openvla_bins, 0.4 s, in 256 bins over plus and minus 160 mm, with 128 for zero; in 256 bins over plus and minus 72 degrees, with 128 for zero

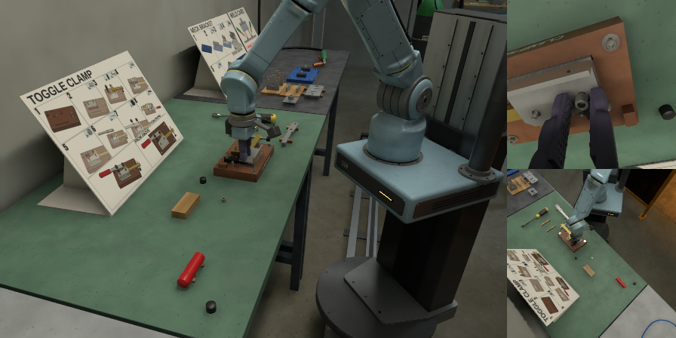R -24 -37 1005, 2 87 49, -36 46 -81, 18. Base. Camera 1363, 1 -87 -49

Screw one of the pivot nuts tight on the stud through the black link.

134 127 129 126 52 86 64 128 128 128
